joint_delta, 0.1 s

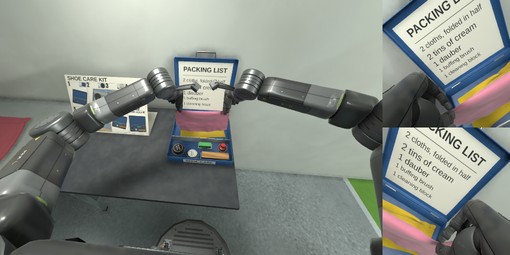R joints 90 33 -95 93 -124 65 -109, 574 -102 200, 0 9 -100, 100 -1 0, 1, tips 14 28 124, 18 42 122, 7 45 63, -10 43 56, -22 42 51. L joints 70 31 -67 96 44 -80 60, 561 98 199, 0 -9 -100, -100 0 0, 0, tips 16 -38 123, 17 -53 124, 7 -45 62, -10 -42 56, -22 -42 51. Torso joints 342. Base. Head 5 48. Camera 78 7 631, 66 6 -75, 9 -100 0

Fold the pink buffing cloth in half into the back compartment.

R500500500500500500500499t501514497i501494498m500500500r500500500l501499500 Lt500493498i501506497m500500501r500500500l501500500 B500500500
